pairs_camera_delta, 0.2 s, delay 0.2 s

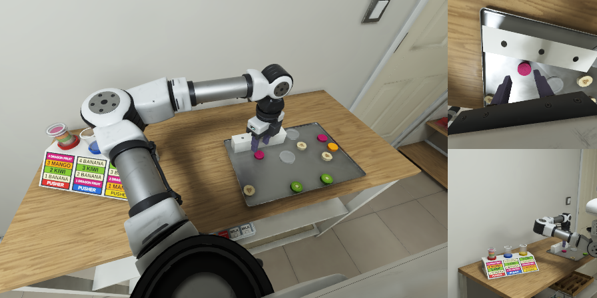R 122 -16 596, -1 66 75, 77 -48 42, 46. Base. Head -15 49. Camera 506, 0 -66 -75

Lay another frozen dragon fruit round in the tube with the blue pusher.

position x=+4 y=+18 z=+21 rotation rx=+0.2 ry=+0.3 rz=-0.1
